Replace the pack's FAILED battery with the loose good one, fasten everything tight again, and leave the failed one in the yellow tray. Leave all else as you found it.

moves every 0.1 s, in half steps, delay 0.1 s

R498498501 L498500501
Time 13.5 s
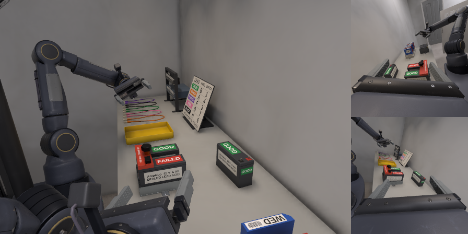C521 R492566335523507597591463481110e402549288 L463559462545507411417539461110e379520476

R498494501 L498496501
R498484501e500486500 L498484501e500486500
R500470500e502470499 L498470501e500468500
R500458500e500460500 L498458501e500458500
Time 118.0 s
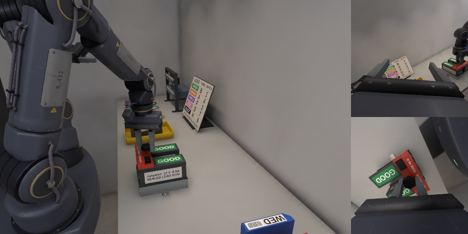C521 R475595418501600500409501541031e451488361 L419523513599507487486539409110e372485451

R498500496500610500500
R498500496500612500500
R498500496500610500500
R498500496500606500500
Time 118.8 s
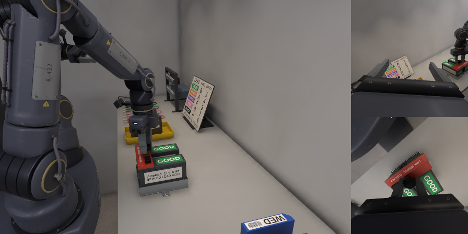C521 R475595418500600499549501587031e441486368 L419523513599507487486539409110e372485451

R498500496502608499500
R499500498502608499500
R499500498502610499500
R499500498501608497500
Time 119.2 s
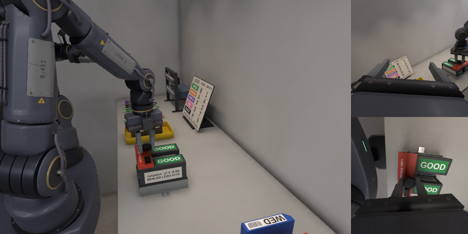C521 R474595418500600500597501523031e435486373 L419523513599507487486539409110e372485451

R499500498501608497500e459504533
R499500498501600497514e453508539
R499500498501564497500
R499500498499522498500
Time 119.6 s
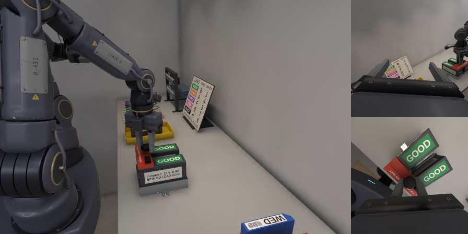C521 R474595418499600500587501450031e427487379 L419523513599507487486539409110e372485451

hold
hold
hold
hold
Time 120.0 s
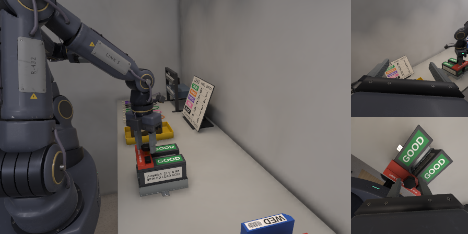C521 R474595418500600500585500447045e427488380 L419523513599507487486539409110e372485451

hold
R501500497500454500500
R501500497500410500500
R501498497500394500500
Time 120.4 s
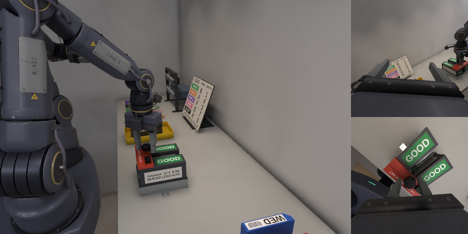C521 R474595418500600499598500478045e430487377 L419523513599507487486539409110e372485451

R500498496500392500500
R499498498500392500500
R499500498500392500500
R499500498500390500500
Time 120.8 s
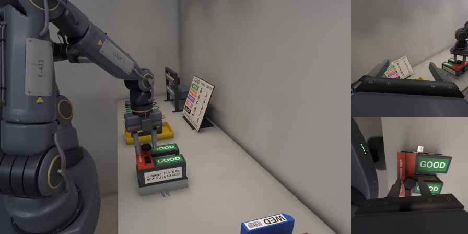C521 R474595418501600500583500556045e437486371 L419523513599507487486539409110e372485451

R501500497498390501500
R501498497498392501500
R499498498500392500500
R499498498500390500500
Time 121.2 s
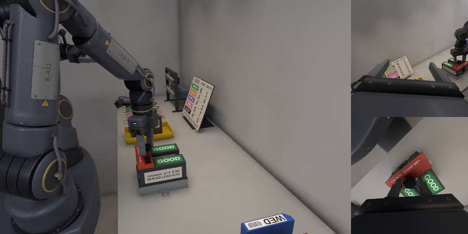C521 R475595418501600499514500599045e444487366 L419523513599507487486539409110e372485451

R499500498498392501500
R499500498498392501500
R499500498500394500500
R498500496500392500500
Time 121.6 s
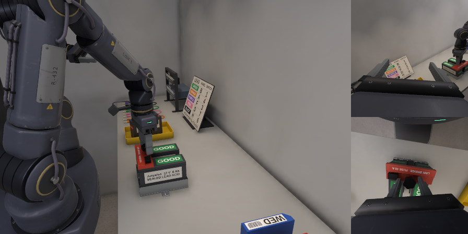C521 R475595418501600499438501578045e449488362 L419523513599507487486539409110e372485451

R499498498500390500500
R499498498498390501500
R499500498498392501500
R499500498500392500500
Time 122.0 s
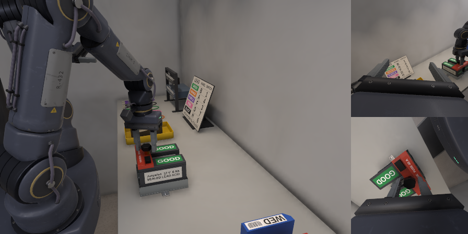C521 R474595418501600500400501507045e454489359 L419523513599507487486539409110e372485451

R499500498500390500500e514506488
R499498498500390500500
R499498498500392500500
R501500497500392500500
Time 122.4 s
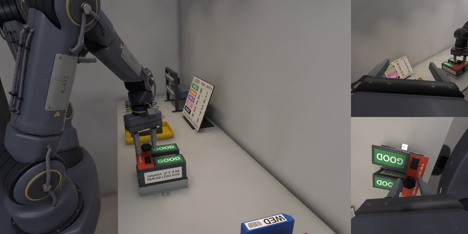C521 R475595418501600501435501424045e458491356 L419523513599507487486539409110e371485451

R499500498498390501500
R499500498500392500500
R499498498500390500500
R498498496500392500500
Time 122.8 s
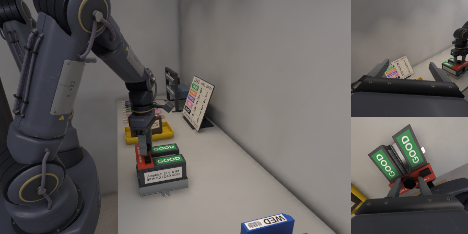C521 R475595418500600500501500400045e462493354 L419523513599507487486539409110e372485451

R499500498500390500500
R499500498500392500500
R499500498500392500500
R499498498500390500500
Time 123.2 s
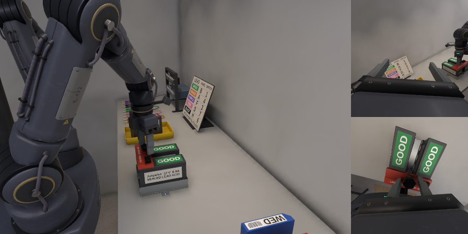C521 R475595418500600500574500432045e467496351 L419523513599507487486539409110e372485451

R499500498500398500500
R499500498500434500500
hold
hold
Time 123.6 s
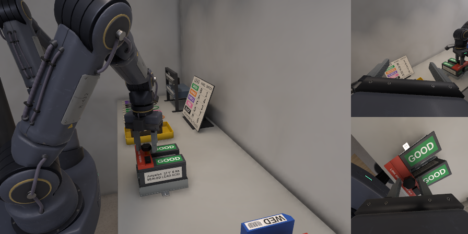C521 R475595418500600500597500475045e471498350 L419523513599507487486539409110e372485451

R499498498500500500473
hold
hold
hold
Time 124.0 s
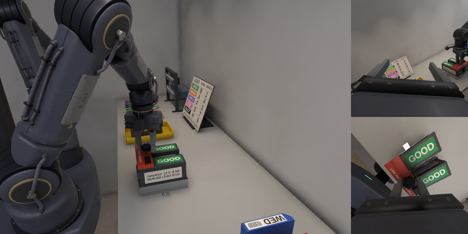C521 R474595418500600500597500476033e471498350 L419523513599507487486539409110e371485451

hold
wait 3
R499500498500546500500e484488508
R499500498500592500500
R499500498500610500500
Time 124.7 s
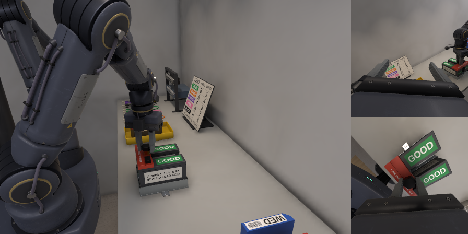C521 R474595418500600500588500453033e468496352 L419523513599507487486539409110e371485451

R499500498500610500500
R499500498500610500500
R499500498500610500500
R501500497500610500500
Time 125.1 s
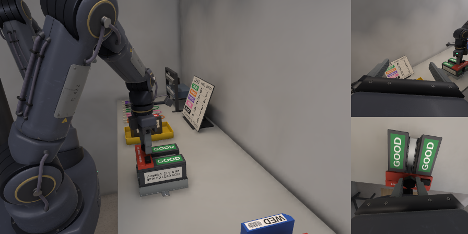C521 R474595418500600500514500401033e463493354 L419523513599507487486539409110e372485451

R501500497500608500500
R501500497500608500500
R501500497500610500500
R501500497500610500500
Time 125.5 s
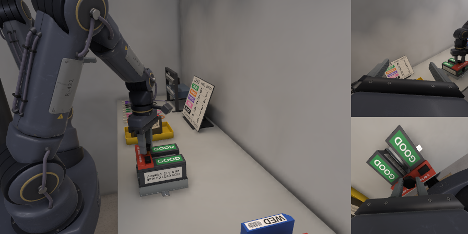C521 R474595418500600500446500416033e459491356 L419523513599507487486539409110e372485451

R501500497500610500500
R500500496500610500500
R500500496500612500500
R500500496500610500500
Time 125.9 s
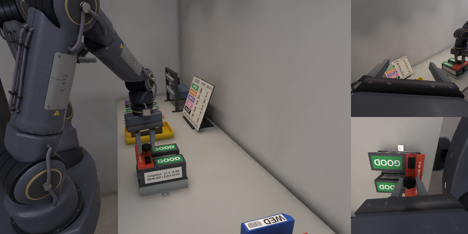C521 R474595418500600500401500483033e454489359 L419523513599507487486539409110e371485451

R500500496500610500500
R498500496500610500500
R498500496500610500500
R498500496500610500500e472492519
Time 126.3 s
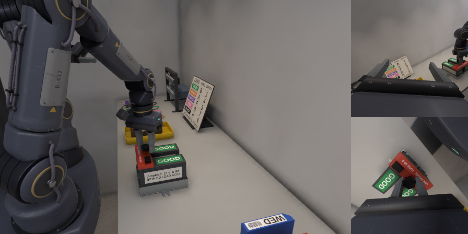C521 R475595418500600500421500562033e450488362 L419523513599507487486539409110e372485451

R498500496500610500500
R498500496500608500500
R498500496500610500500
R498500496500610500500
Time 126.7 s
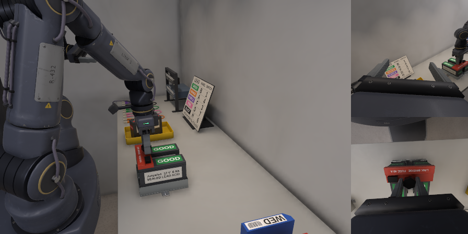C521 R475595418500600500492500600033e444487366 L419523513599507487486539409110e372485451

R498500496500610500500
R498500496500608500500
R498500496500608500500
R498500496500610500500
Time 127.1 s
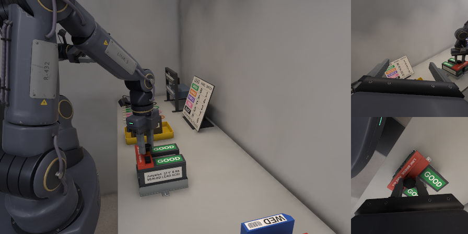C521 R475595418500600500568500573033e439486370 L419523513599507487486539409110e372485451

R499500498500608500500
R499500498500596500500
R499500498500582500500
R499500498500574500500
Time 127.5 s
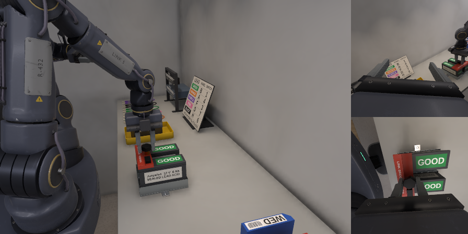C521 R474595418500600500600500509033e433487375 L419523513599507487486539409110e372485451

R498500496500574500500
R498500496500574500500
R498500496500568500500e464508530
R499500498500546500500
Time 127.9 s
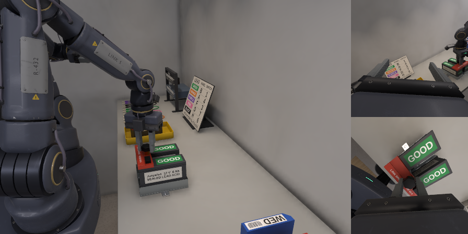C521 R474595418500600500591500459031e427488380 L419523513599507487486539409110e372485451

hold
R499500498500510500500
hold
R498500496500508500514
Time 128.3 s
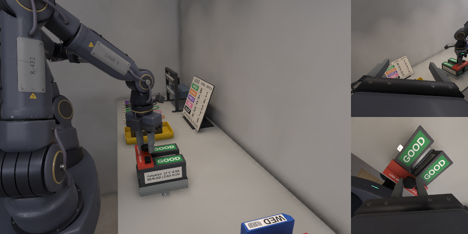C521 R474595418500600500586500449032e426488381 L419523513599507487486539409110e372485451

hold
hold
hold
hold
hold
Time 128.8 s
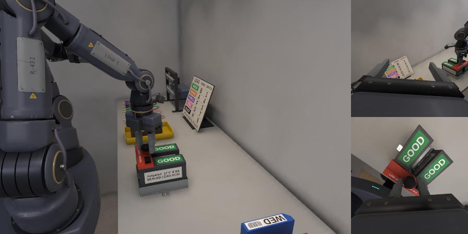C521 R474596418500600500585500447046e426488381 L419523513599507487486539409110e372485451

R502494499500500500512
R501466497501498497500e476496490
R500438496503494494520e460490467
R494434494510484488500e466484436
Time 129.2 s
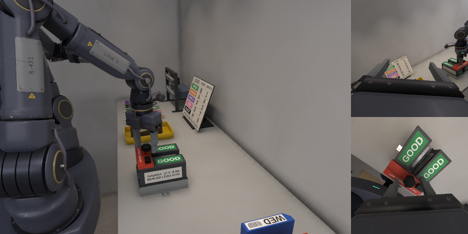C521 R475591418501600500585499448064e421487377 L419523513599507487486539409110e372485451

R492442489512474484524e476482413
R488450482514472484500e483484400
R486456478515470481518
R481464474515470481500
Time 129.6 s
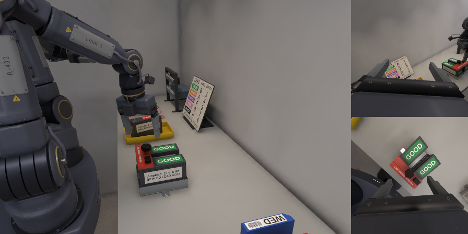C521 R472578415512599511593493464102e417484356 L419523513599507487485539409110e372485451

R478470471514472484500
R483484477508482489500e507508419
R487492484503488494500e466506479
R489490488e426506519
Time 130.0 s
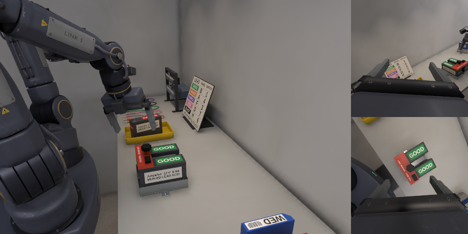C521 R469573410519596522597485480110e416485338 L419523513599507487485539409110e372485451

R487492480497496499500e383512565
R489492479500496500500e350530614
R495486498508494494500e360548629
R500488509508492494500e424536579
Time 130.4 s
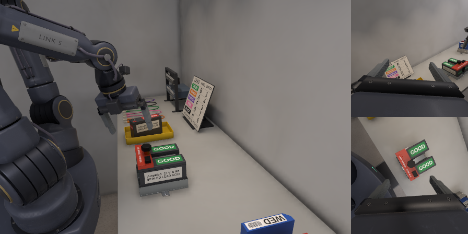C521 R466571407520595524597484483110e389491358 L419523513599507487486539409110e372485451

R502494504e477514528
Re497500504
hold
hold
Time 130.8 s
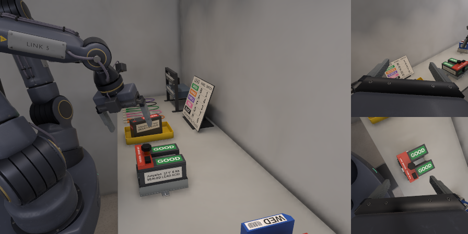C521 R467570408521594527597482485110e386493362 L419523513599507487486539409110e372485451

hold
hold
hold
hold
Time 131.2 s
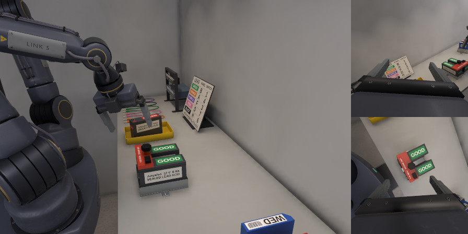C521 R466570408521594527597482485110e386493362 L419523513599507487486539409110e372485451

hold
hold
hold
hold
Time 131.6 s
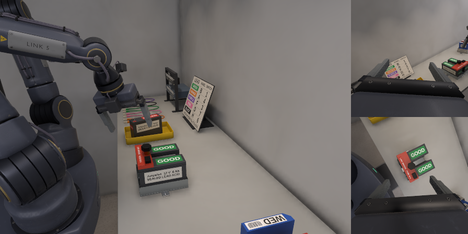C521 R466570408521594527597482485110e386493362 L419523513599507487486539409110e372485451

done
